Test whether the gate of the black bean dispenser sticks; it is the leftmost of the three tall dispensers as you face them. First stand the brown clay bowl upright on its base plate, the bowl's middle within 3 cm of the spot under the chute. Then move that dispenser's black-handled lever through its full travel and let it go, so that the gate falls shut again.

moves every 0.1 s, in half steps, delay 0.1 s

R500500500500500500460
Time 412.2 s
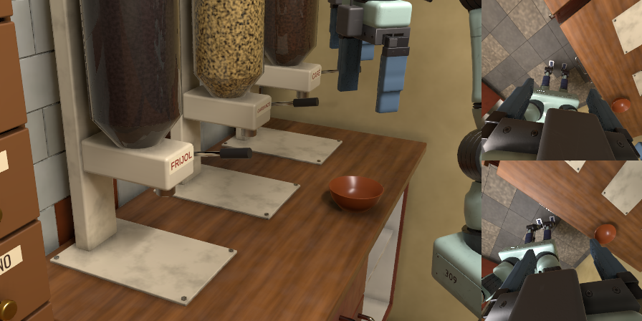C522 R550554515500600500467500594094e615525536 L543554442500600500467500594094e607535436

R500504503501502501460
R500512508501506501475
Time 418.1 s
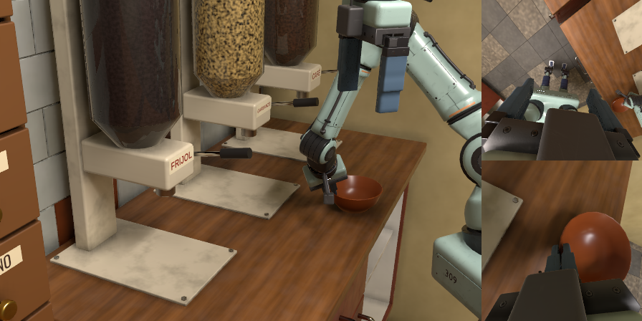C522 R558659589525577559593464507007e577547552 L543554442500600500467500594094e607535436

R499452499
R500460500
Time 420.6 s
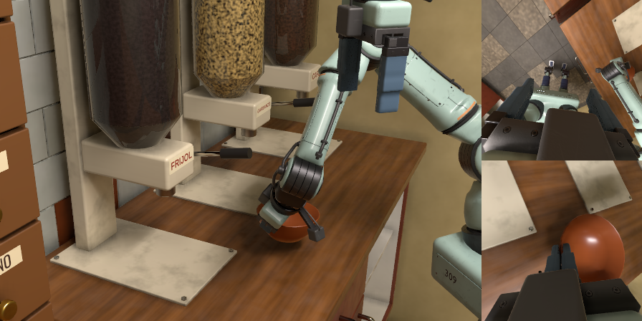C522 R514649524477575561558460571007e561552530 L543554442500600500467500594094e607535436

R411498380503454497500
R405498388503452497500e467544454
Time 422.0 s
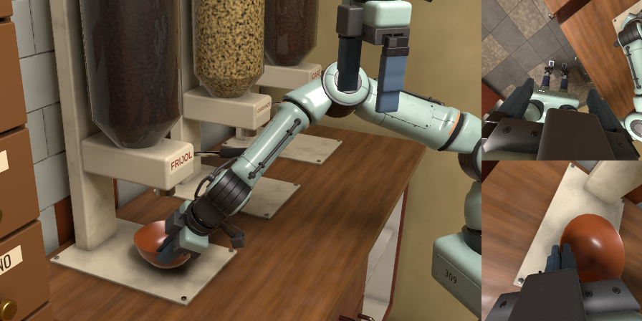C522 R462655502443576530491458590007e548573522 L543554442500600500467500594094e606535436

hold
hold
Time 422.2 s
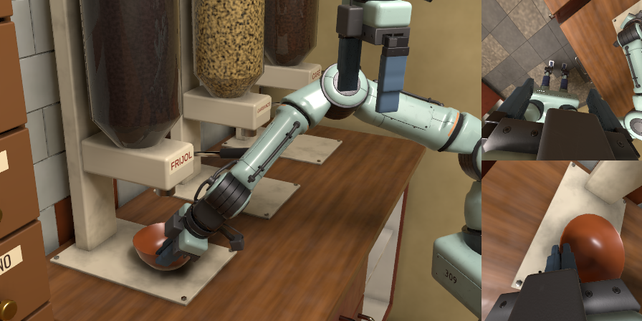C522 R462656502443576530491458590007e547574522 L543554442500600500467500594094e606535436

hold
R501500501501500501525
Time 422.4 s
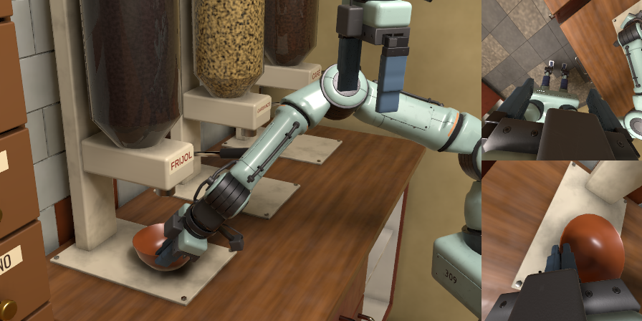C522 R461657502443577530491458591007e547574522 L543554442500600500467500594094e606535436

hold
hold
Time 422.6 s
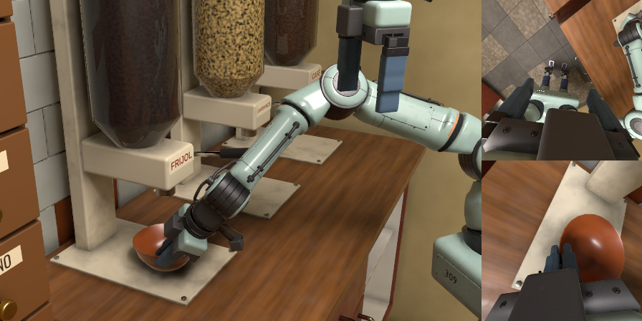C522 R461656502443576530491458590024e547574523 L543554442500600500467500594094e606535436

hold
R500498500
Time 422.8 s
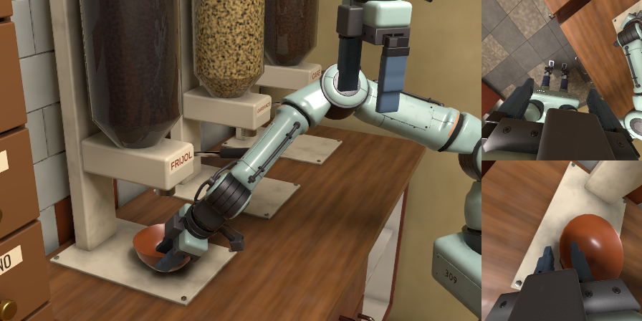C522 R462656502443576530492458590032e547574522 L543554442500600500467500594094e606535436

R507490496e502496507
R517478491
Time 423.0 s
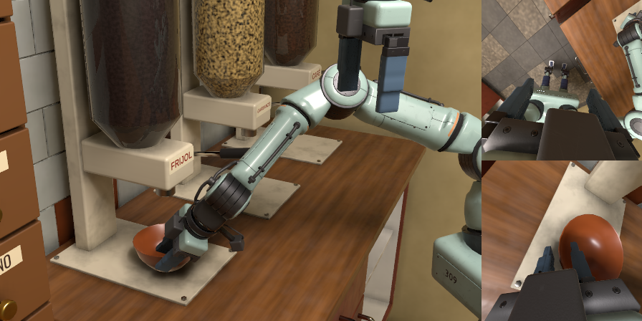C522 R462656502443576530492458590032e547574522 L543554442500600500467500594094e606535436

R535456484
R555434478497502500500
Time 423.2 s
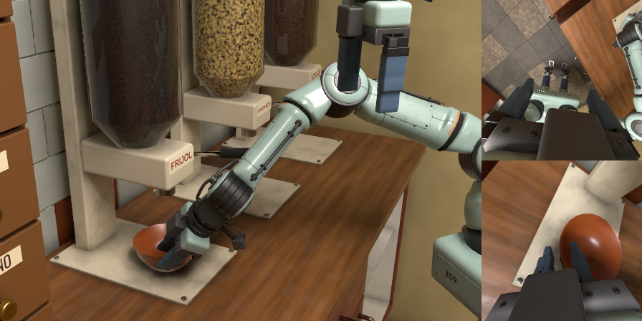C522 R463655501442576530492458590032e548573523 L543554442500600500467500594094e607535436

R575414475494506503500
R589406480490512504500
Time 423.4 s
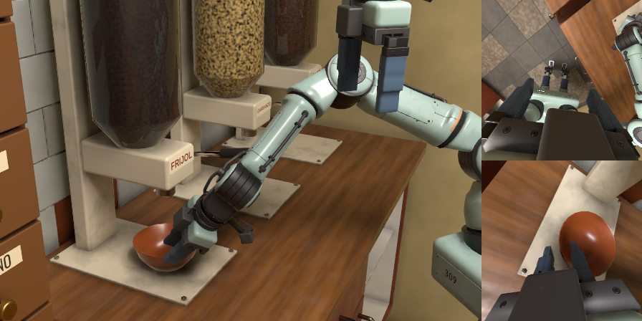C522 R467649499442576530492458591032e550569524 L543554442500600500467500594094e607535436

R599402484489516506500
R605402490486518506500
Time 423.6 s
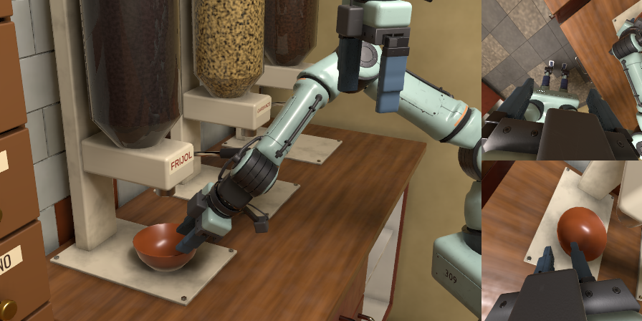C522 R475641498442576530496461592032e554561525 L543554442500600500467500594094e607535436

R606402491485520507500
R607402493483520509500
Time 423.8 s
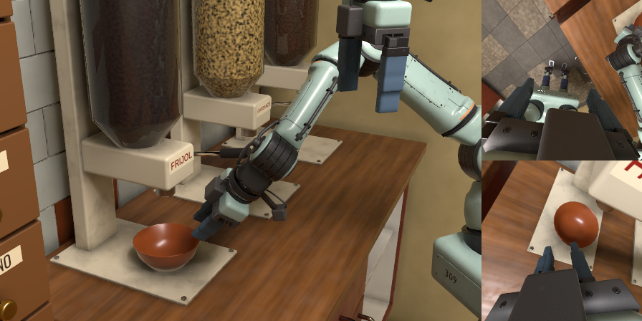C522 R483633497442576530501464593032e560553527 L543554442500600500467500594094e607535436

R606404494483520509500
R603402497483522509500
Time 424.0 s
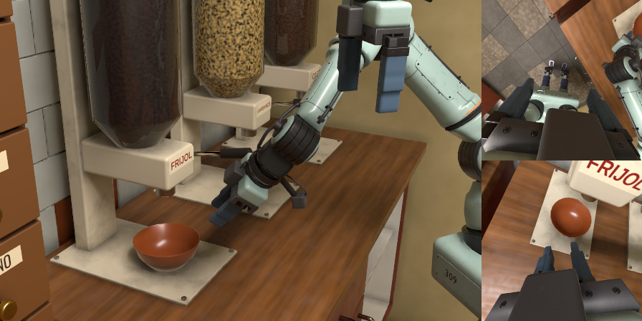C522 R494623496441576529508470595032e570542529 L543554442500600500467500594094e607535436

R592396509482524510500
R575390523478528512500
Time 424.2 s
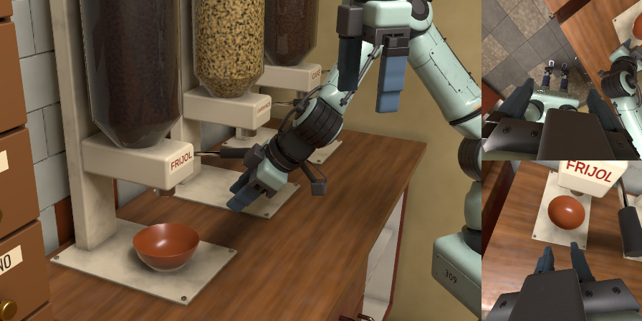C522 R500618496441575529513474596032e575539529 L543554442500600500467500594094e607535436

R543392547475532515500
R508400569472534515500
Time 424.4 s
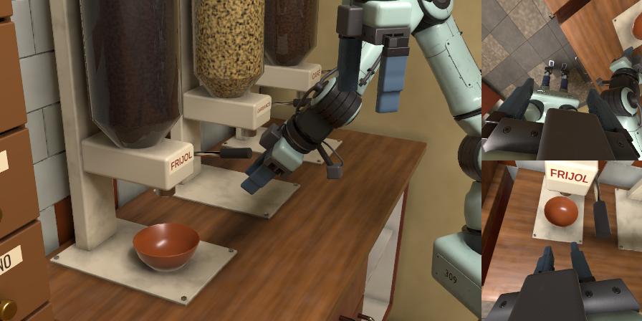C522 R507606499440575529524482596032e588531532 L543554442500600500467500594094e607535436

R473418582475532515500
R452434584478528512500
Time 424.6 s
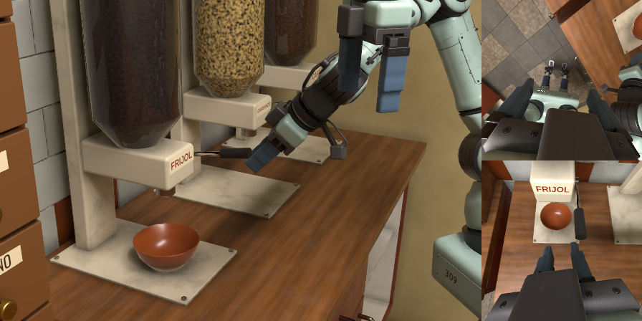C522 R506599505440575529533491594032e595529533 L543554442500600500467500594094e607535436

R452454570483522509500
R463470550489514506500
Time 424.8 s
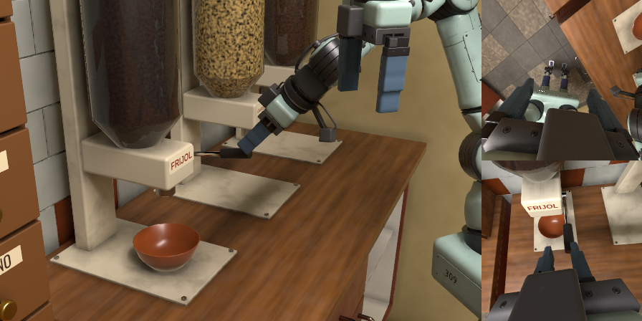C522 R501595512440575529540497592032e596528534 L543554442500600500467500594094e607535436

R478484529
R489492514497504503500
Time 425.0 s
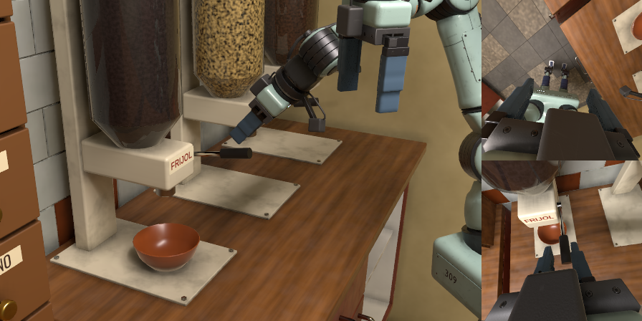C522 R499593514440575529542499591032e597528534 L543554442500600500467500594094e607535436

hold
R499500501
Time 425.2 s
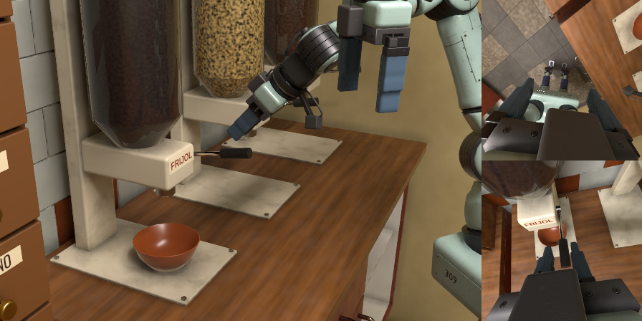C522 R499593515440575529543500590032e597528534 L543554442500600500467500594094e607535436

hold
hold
R501500499500500500469
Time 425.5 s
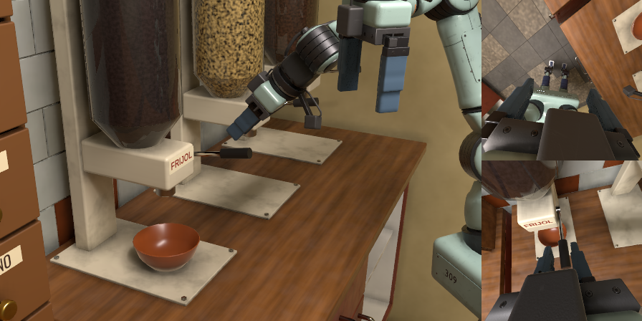C522 R498593516440574529543500590032e597528534 L543554442500600500467500594094e607535436

hold
R500500500
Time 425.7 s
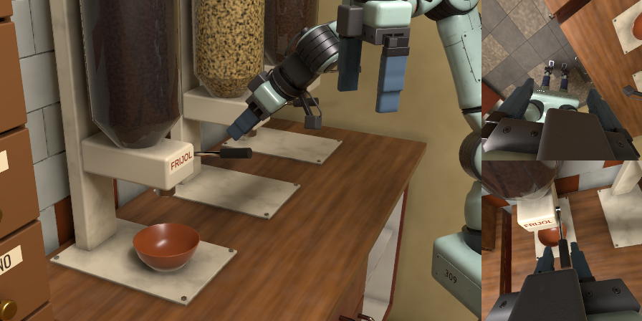C522 R498593516440574529543500590017e597528534 L543554442500600500467500594094e607535436

hold
R497506500
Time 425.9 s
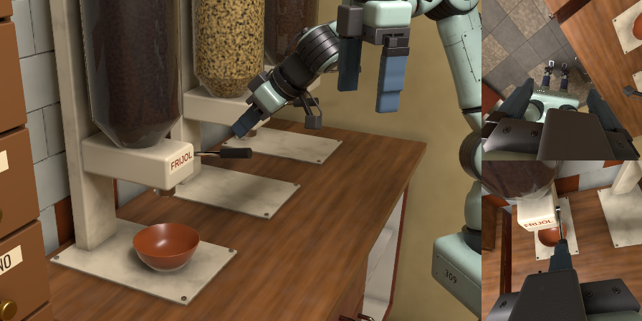C522 R499593515440574529543500590000e597528534 L543554442500600500467500594094e607535436

R493516502
R489532503
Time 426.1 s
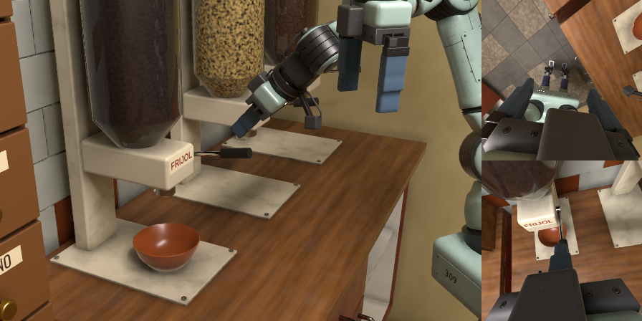C522 R498593515440574529543500590000e596528534 L543554442500600500467500594094e607535436

R487548504
R492562503
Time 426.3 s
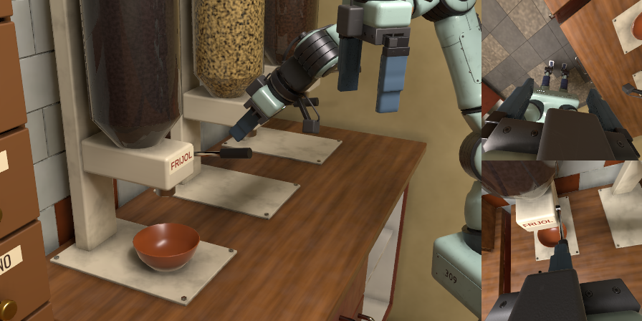C522 R497595516440574529543500590000e595529534 L543554442500600500467500594094e607535436

R497572500
R501580499
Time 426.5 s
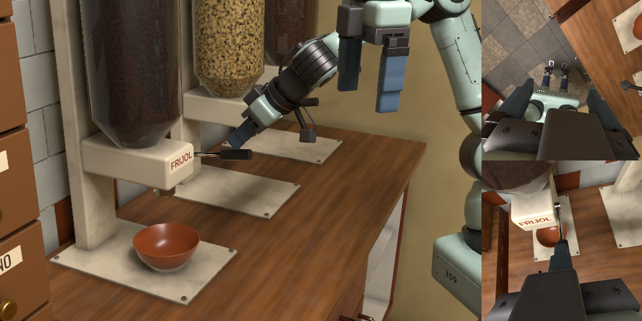C522 R497600516439574529543500590000e593530534 L543554442500600500467500594094e607535436

R499590501
R493590504
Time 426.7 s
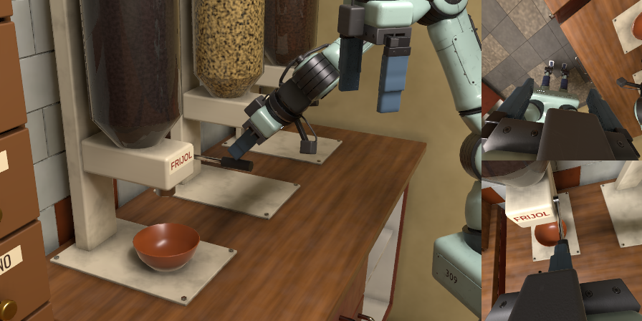C522 R497606516439574529543500590000e591531534 L544554442500600500467500594094e607535436

R487586507
R485574507e455528509
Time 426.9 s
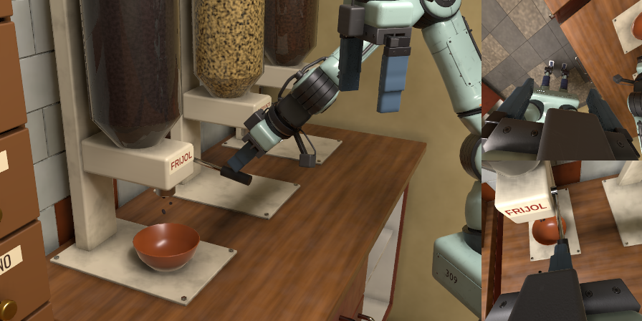C522 R497612516439574529543500590000e588532535 L544554442500600500467500594094e607535436

R483564509
R487550507
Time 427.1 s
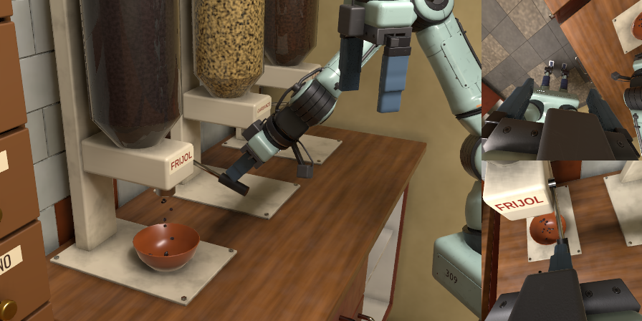C522 R496617516439574529543500590000e585534535 L544554442499600500467500594094e607535436

hold
R493526504
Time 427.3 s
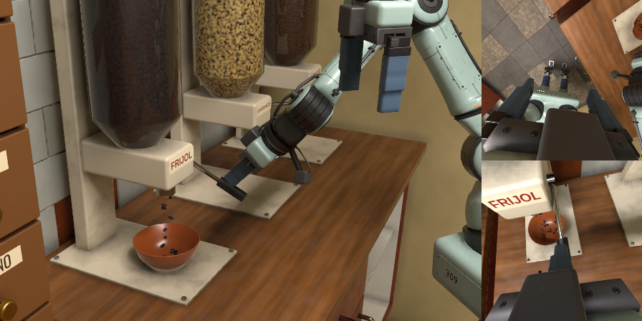C522 R495619516439573529543500590000e582535535 L544554442499600500467500594094e607535436

hold
hold
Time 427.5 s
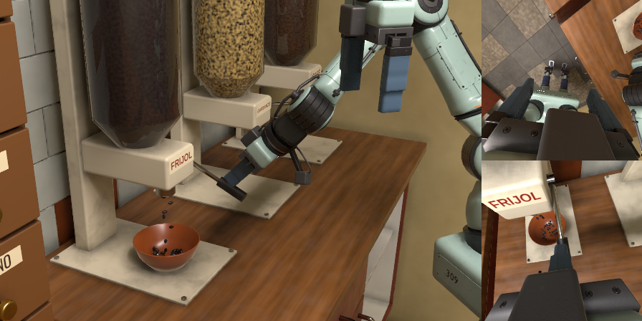C522 R495619516439573529543500590000e582535536 L544554441499600500467500594094e607535436

hold
hold
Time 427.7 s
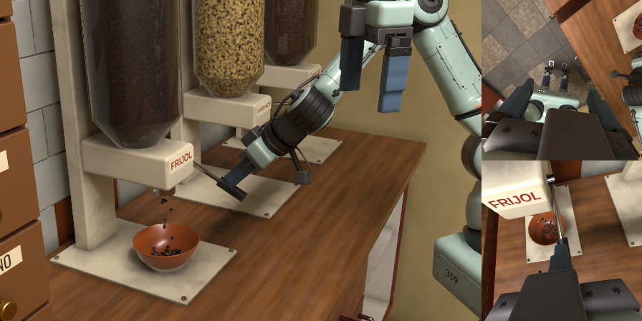C522 R495619516439573529543500590000e582535536 L544554442499600500467500594094e607535436

R494516503
R497502503
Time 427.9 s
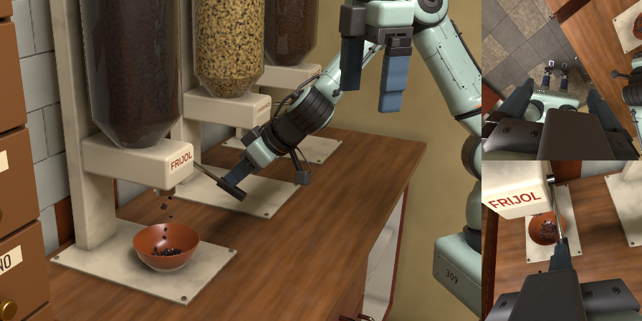C522 R495619516439573529543500590000e582536536 L544554442499600500467500594094e607535436

R503474500
R507442498
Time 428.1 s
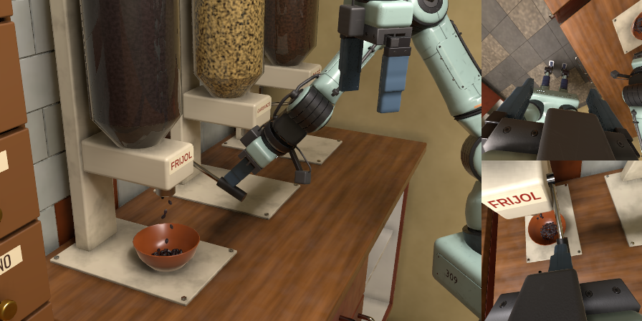C522 R495619516439574529543500590000e582535536 L543554442500600500467500594094e607535436

R507410498
R503392500
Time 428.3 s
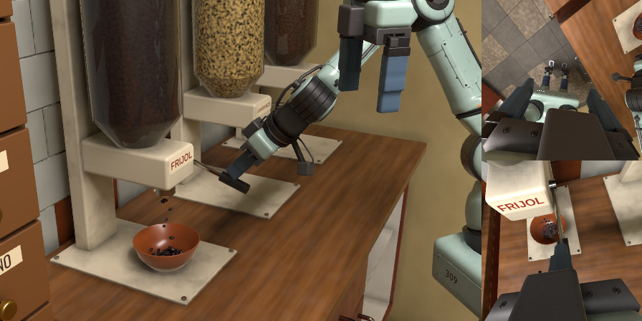C522 R497611516440574529543500590000e588532535 L544554441500600500467500594094e606535436

R513388496
R532390487
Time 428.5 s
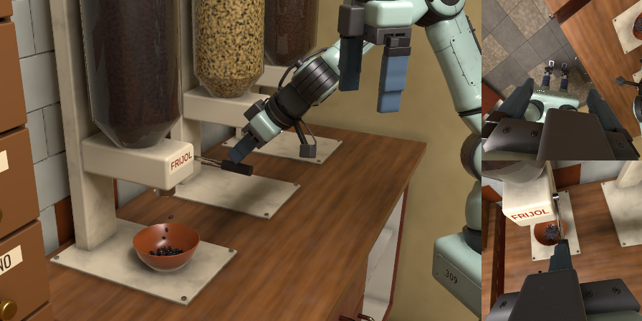C522 R497601516439574529544500590000e592530535 L543554442500600500467500594094e606535436

R562402471
R581408459
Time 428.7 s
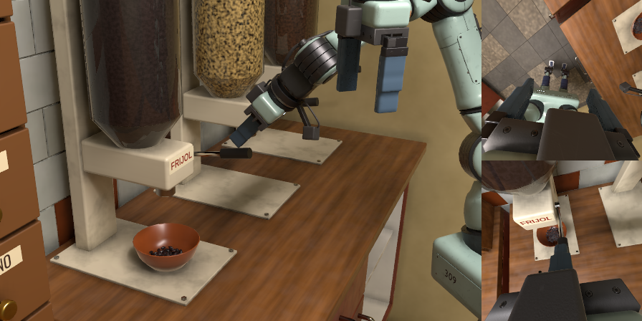C522 R499596515440574529544500590000e595529534 L543554442500600500467500594094e606535436

R584418459
R577432464
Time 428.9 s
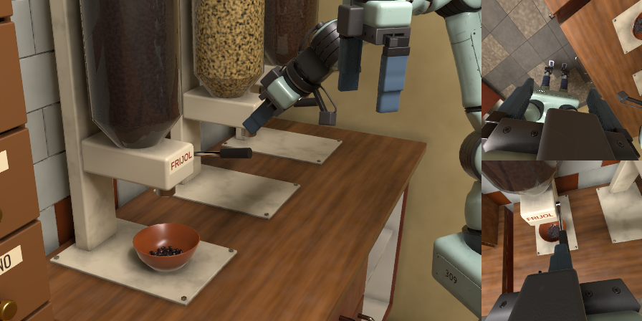C522 R506588511439574529543500590000e601527534 L543554442500600500467500594094e606535436

R560450472
R544466481
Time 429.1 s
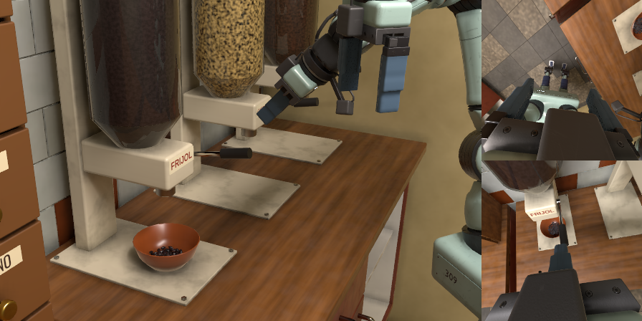C522 R513581508439574529543500590000e609525533 L543554442500600500467500594094e606535436

R525482488
hold
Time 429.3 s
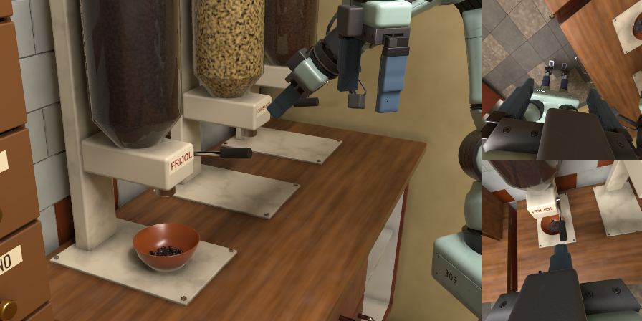C522 R516580507439574529543500590000e611525533 L543554442500600500467500594094e606535436

hold
hold
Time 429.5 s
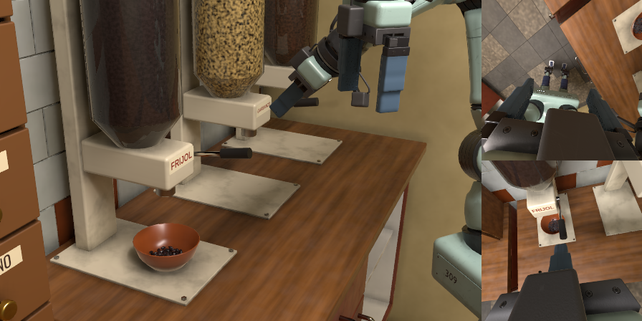C522 R516579507440574529543500590000e612524533 L543554442500600500467500594094e606535436

hold
R500500500500500500540
R500500500500500500540
